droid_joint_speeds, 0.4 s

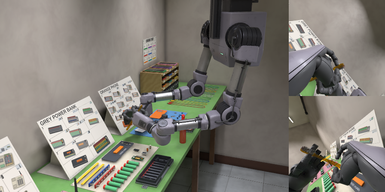R joints 10 -2 76 93 -53 -28, 533 -7 161, 3 98 -21, 95 4 32, 13, tips 15 26 108, 23 66 109, 5 44 74, -11 40 66, -27 38 59. L joints 5 -2 81 114 -57 -27, 492 -6 232, 0 -98 18, -95 -5 -31, 1, tips 15 -34 108, 22 -55 109, 5 -45 63, -12 -43 56, -28 -40 50. Torso joints 682. Base. Camera 622 1469 758, -10 -95 -30, -99 11 -2

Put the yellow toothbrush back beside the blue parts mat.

[0.00, -0.01, 0.00, -0.01, 0.00, 0.00, 0.92, -0.002, 0.012, -0.002, -0.001, -0.012, -0.002, 0.000, 0.000, 0.000, 0.000, 0.000, 0.000, 0.000, 0.000, 0.000, 0.00, 0.00, 0.00, 0.00, 0.00, 0.00, 1.00, 0.000, 0.000, 0.000, 0.000, 0.000, 0.000, 0.000, 0.000, 0.000, 0.000, 0.000, 0.000, 0.000, 0.000, 0.000, 0.000, 0.000, 0.000, 0.000]
